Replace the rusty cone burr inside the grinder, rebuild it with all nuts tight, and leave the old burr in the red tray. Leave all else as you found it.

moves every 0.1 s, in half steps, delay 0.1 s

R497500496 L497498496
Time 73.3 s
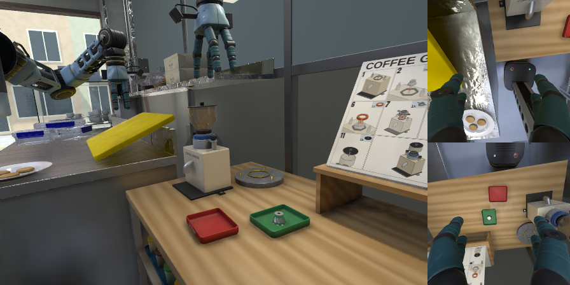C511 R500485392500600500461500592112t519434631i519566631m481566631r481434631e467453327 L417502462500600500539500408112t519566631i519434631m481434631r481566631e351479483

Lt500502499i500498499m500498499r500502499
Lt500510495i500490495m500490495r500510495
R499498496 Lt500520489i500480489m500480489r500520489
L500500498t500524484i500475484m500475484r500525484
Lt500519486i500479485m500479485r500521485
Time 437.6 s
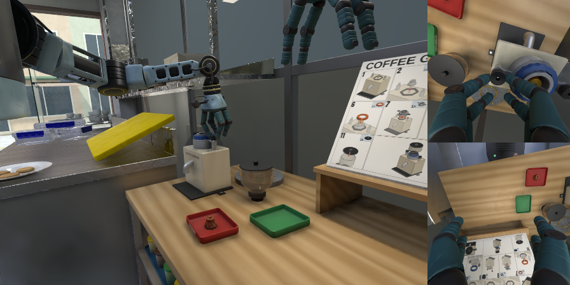C511 R543485347500600500463500593112t519434631i519566631m481566631r481434631e508453283 L500531452506600506433500574021t518517631i519480631m481485630r481514630e421481439

L504498485500588500500t500487495i500519493m500513494r500487494
L503496481500614500500t500486495i500521492m500510496r500490496
L500496478500632500500t500485494i500523490m500511495r500489495
L498496476500638500500t500484493i500524489m500512494r500488494
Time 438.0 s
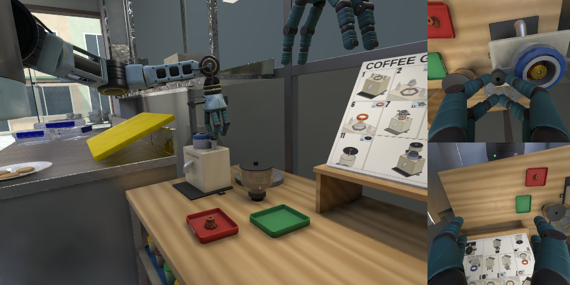C511 R544485347500600500463500593112t519434631i519566631m481566631r481434631e508453283 L501531450508600502481500598018t519516630i519481631m481494627r481506627e421480439

L492496477500640500500t500484494
L488496478500640500500i500524490
L483496481500640500500
L481498483500640500500
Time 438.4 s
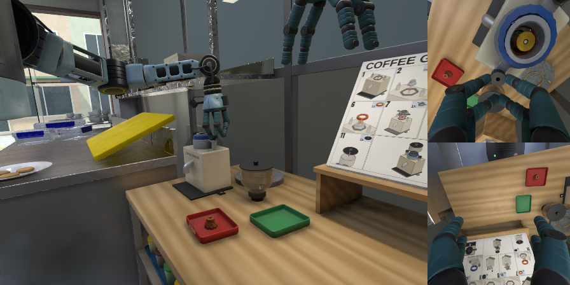C511 R544485347500600500463500593112t519434631i519566631m481566631r481434631e508453283 L501531446506600495561500579018t519516631i519481631m481494627r481505627e421480439

L478498487500640500500t500485494i500522491m500510495r500490495
L476498492500640500500t500486495i500521492m500508496r500492496
L475498498500640500500t500487495i500520492
L476498502500640500500i500519493m500507497r500493497
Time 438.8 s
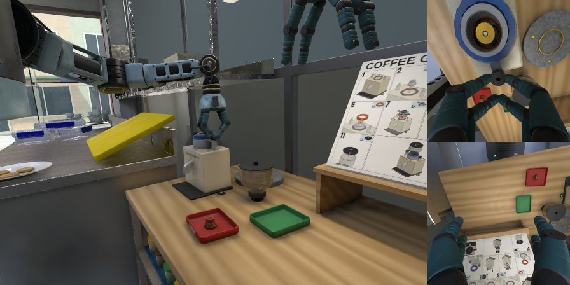C511 R544485347500600500463500593112t519434631i519566631m481566631r481434631e508453283 L497531444500600492600500496018t519516631i519482631m481494627r481506627e420479439

L477498508500640500500t500488495i500518493m500506497r500494497
L480498511502640500500
L482498515502640500500t500488496r500495498
L486498516502632500500
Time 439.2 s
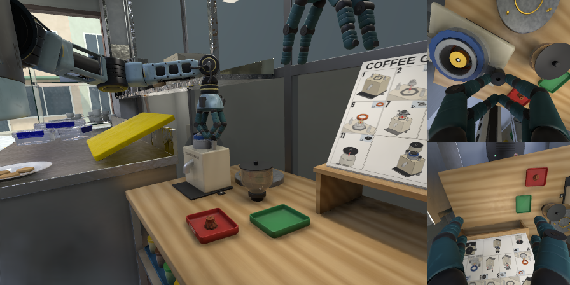C511 R543485347500600500463500593112t519434631i519566631m481566631r481434631e508453283 L494531445494600494570500429018t519516631i519482631m481494627r481506627e420478439

L490496514500594502500r500494497
hold
Lt500488496i500517494m500505498r500495498
L498498500t500489496i500515494m500504498r500496498
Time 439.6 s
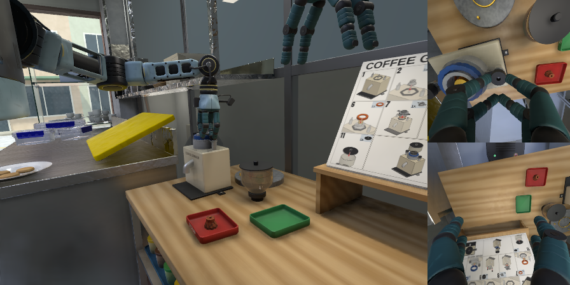C511 R544485347500600500463500593112t519434631i519566631m481566631r481434631e508453283 L492531447491600498525500403019t519517631i519482631m481494627r481506627e420477439

hold
L498498500502496498500t500492497i500511496m500502499r500498499
L499498496502476500500t500497499i500504499m500501500r500499500
L501498494500450500500t500501500i500499500m500499500r500501500
L506498487500412500500t500503500i500497500m500497500r500503500
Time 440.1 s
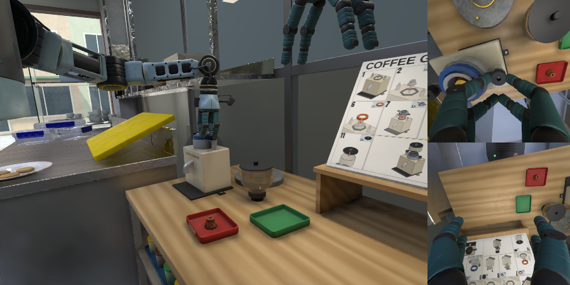C511 R543485347500600500463500593112t519434631i519566631m481566631r481434631e508453283 L493531447492600497536500407021t518518631i519481631m481493628r481507628e420478439

L510498484500382500500t500504500i500495500m500495500r500505500
L514498486502364500500t500506500i500493500m500489502r500512502
L516498487500358500500i500492500m500488503r500512503
L516498489500356500500t500502500i500495500m500489503r500511503e504500499
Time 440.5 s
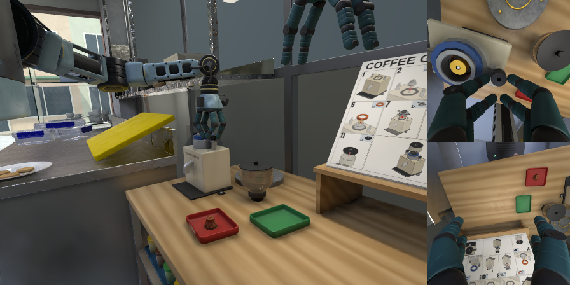C511 R543485347500600500463500593112t519434631i519566631m481566631r481434631e508453283 L495531445495600493585500448031t518523631i519476631m481486629r481514629e421479439

L519498493500356498500t500499500i500501500
L518498499500358500500i500503500m500496501r500504501
L519498503500358500500
L517498507500358500500m500498500r500502500
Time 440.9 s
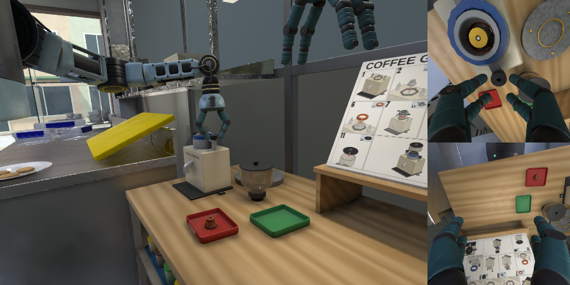C511 R543485347500600500463500593112t519434631i519566631m481566631r481434631e508453283 L498531445502600492595500532032t518524631i519475631m481478631r481522631e421479439

L514498510500356500500
L511498514500356500500
L507498517500356500500
L503498518502358500500
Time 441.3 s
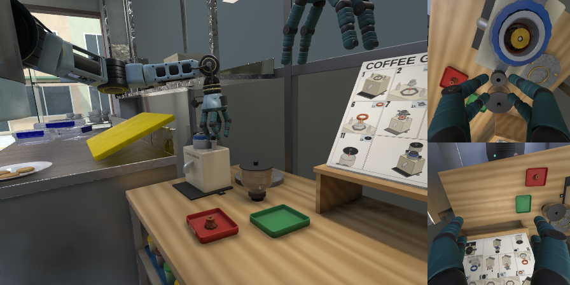C511 R543485347500600500463500593112t519434631i519566631m481566631r481434631e508453283 L501531448508600497526500596031t518523631i519476631m481476631r481524631e421480439

L499498516502358500500
L492498515500358500500
L488498516500364500500
L490498512500404500500t500502500
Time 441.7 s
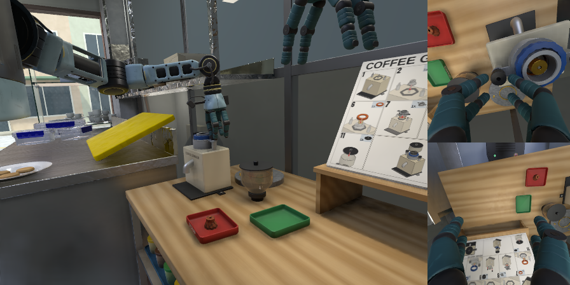C511 R544485347500600500463500593112t519434631i519566631m481566631r481434631e508453283 L501531451507600504453500588029t518522631i519476631m481476631r481524631e421480439

hold
Lt500503500
hold
Lt501504500
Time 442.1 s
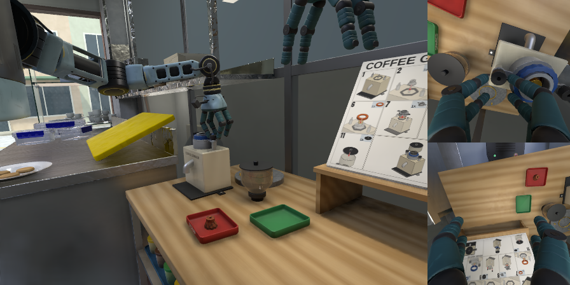C511 R543485347500600500463500593112t519434631i519566631m481566631r481434631e508453283 L500530452505600506428500569029t518522631i519476631m481476631r481523631e421481439

Lt500497500i500505500m500505500r500496500
hold
L498498498502504498500t500497501r500496500
L499498496502510498500t500496500i500505500m500504500r500496500
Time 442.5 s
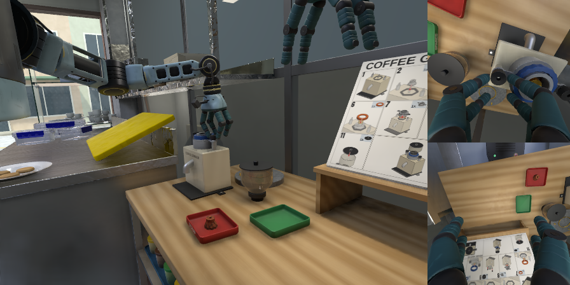C511 R543485347500600500463500593112t519434631i519566631m481566631r481434631e508453283 L500531452505600506428500570024t518520631i519479631m481480631r481521631e421481439

L501498494500518500500t500496500i500499500m500504500r500496500
L501500492500534500500t500498499i500505499m500504499r500496499
L502500489500554500500t500493497i500513495m500511496r500489496
L504498485500586500500t500488495i500522491m500517492r500483492
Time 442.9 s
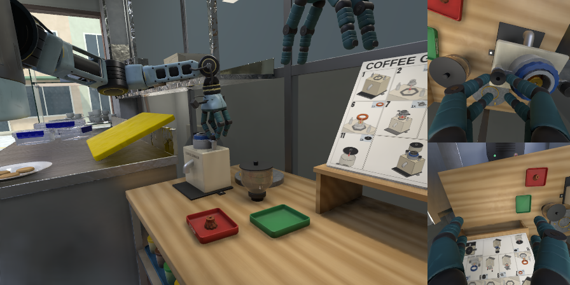C511 R543485347500600500463500593112t519434631i519566631m481566631r481434631e508453283 L500531452507600505439500579023t519518631i519479631m481484630r481516630e420481439

L505498481500614500500t500489496i500520492m500514494r500486494
L502498477500632500500t500491497i500517494m500506497r500494497
L498498476500638500500t500490496i500519493m500505498r500495498
L492498477502640500500t500488495i500521491m500507497r500493497
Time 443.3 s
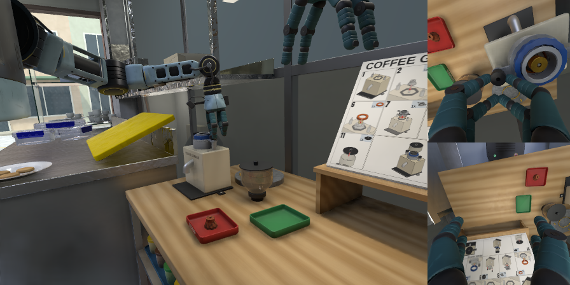C511 R544485347500600500463500593112t519434631i519566631m481566631r481434631e508453283 L502531449508600500502500600020t519517630i519481631m481494626r481507626e421480439

L488498478500640500500t500486495i500524490m500509496r500491496
L485498482500640500500
L481498485500640500500
L480498489500640500500
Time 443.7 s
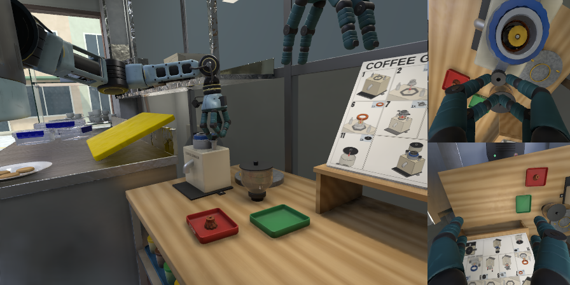C511 R544485347500600500463500593112t519434631i519566631m481566631r481434631e508453283 L500531445505600493583500556020t519518630i519481631m481494626r481506626e420480439

L476498492500640500500
L477498498500640500500
L476498502500640500500
L479498508500638500500
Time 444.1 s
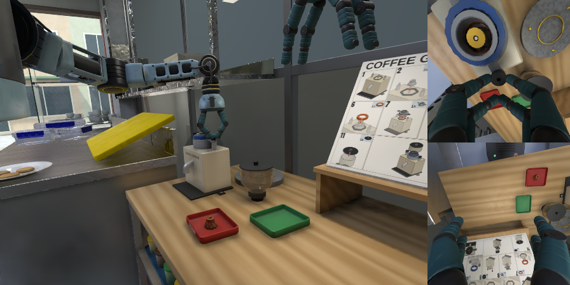C511 R544485347500600500463500593112t519434631i519566631m481566631r481434631e508453283 L496531444498600492597500474020t519518630i519482631m481494626r481506626e420479439

L479498510502638500500
L484498515502638500500
L486498516502632500500
L492498511500592500500
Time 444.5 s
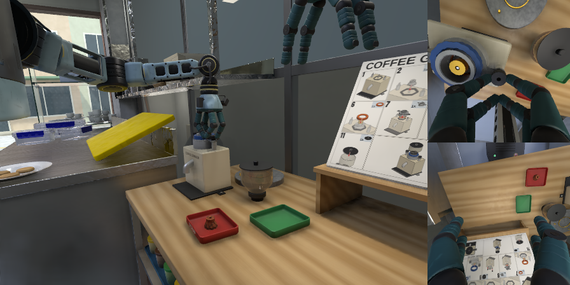C511 R543485347500600500463500593112t519434631i519566631m481566631r481434631e508453283 L493531446493600496555500416020t519518630i519482631m481494626r481506626e420478440

L495498505500548500500
hold
hold
hold
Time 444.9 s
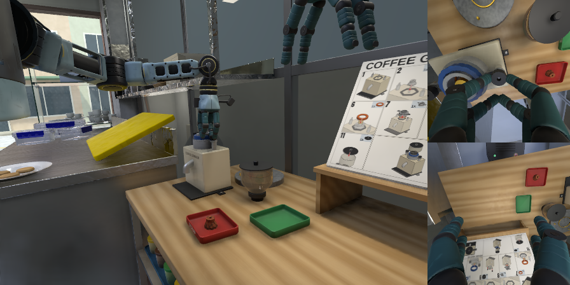C511 R543485347500600500463500593112t519434631i519566631m481566631r481434631e508453283 L492531447492600498526500404020t519518630i519482631m481494626r481506626e420478440

L499498496500476500500t500489496i500517494m500507497r500493497
L503498491500448500500t500496499i500506498m500502499r500498499
L506498487500412500500t500501500i500499500m500499500r500501500
L510498484500384500500t500503500i500497500m500497500r500503500
